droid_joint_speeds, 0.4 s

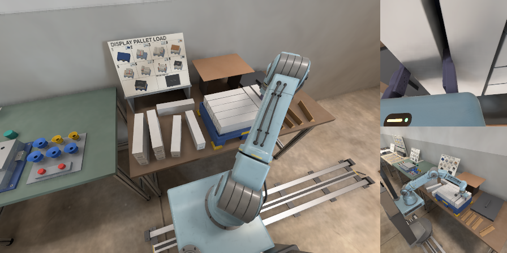R joints 44 54 -1 71 -17 65 -63, 517 -445 163, 0 1 -100, 0 100 1, 49. Torso joints 532. Base. Camera 11 163 771, 57 -17 -80, -29 -96 0

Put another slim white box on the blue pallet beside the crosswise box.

[0.01, 0.02, 0.00, -0.01, 0.00, -0.01, 0.00, 0.46, 0.000, 0.000, 0.000, 0.000]
